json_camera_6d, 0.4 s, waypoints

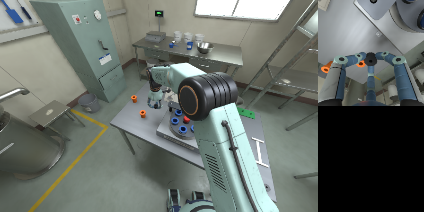R -21 -1 733, 0 66 75, -24 73 -64, 26, tips 0 -21 146, 17 10 146, -18 11 146. Base. Camera 706, 0 -66 -75
{"arm": {"position": [-0.021, -0.001, 0.733], "rotation": [0.972, 0.176, -0.156, -0.235, 0.731, -0.641], "gripper": 0.026, "thumb": [0.000, -0.021, 0.146], "index": [0.017, 0.010, 0.146], "middle": [-0.018, 0.011, 0.146]}, "base": [0.000, 0.000, 0.000]}

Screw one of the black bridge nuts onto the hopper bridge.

{"arm": {"position": [0.060, -0.037, 0.723], "rotation": [0.983, 0.133, -0.123, -0.181, 0.741, -0.646], "gripper": 0.011, "thumb": [0.000, -0.012, 0.142], "index": [0.006, 0.004, 0.140], "middle": [-0.006, 0.003, 0.140]}, "base": [0.000, 0.000, 0.000]}
